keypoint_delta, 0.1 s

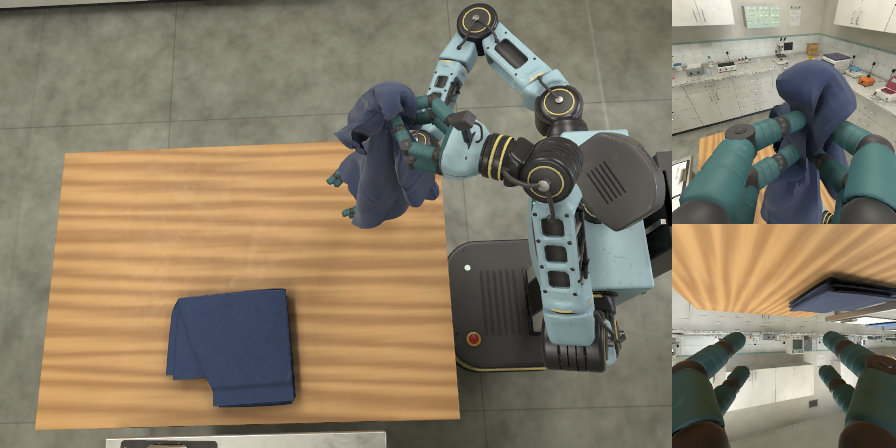R -51 1430 511, -83 42 -36, 40 1 -92, 70, tips 19 -43 131, 19 43 131, -19 43 131, -19 -43 131. L 43 830 392, -88 27 38, 39 0 92, 2, tips 18 30 130, 19 11 124, -19 9 126, -19 27 130. Base. Camera 2420, -5 95 30, 100 5 0

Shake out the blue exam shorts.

R490516481489457495482457502t500500500i500500501m500500501r500500501 L508493514497497497501498505t501472490i500524477m500527475r500458478 B500500500
